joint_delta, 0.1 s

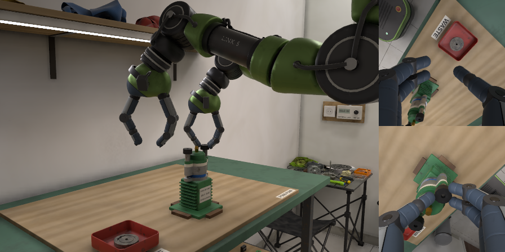R joints -15 23 73 21 -61 147, 642 -33 199, 0 0 -100, -72 -70 0, 19, tips 0 -18 144, 12 18 146, -12 17 146. L joints -2 9 102 -22 -77 -147, 569 244 254, 0 0 -100, 84 54 0, 32, tips 0 25 145, 12 -24 147, -12 -24 147. Torso joints 834. Base. Camera 60 715 366, 64 -76 -12, -76 -65 0

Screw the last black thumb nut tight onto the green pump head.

R525539458636366223507t500496500i500504500m500505500 L500501499500500500499t500500500i500500500m500500500 B500500500
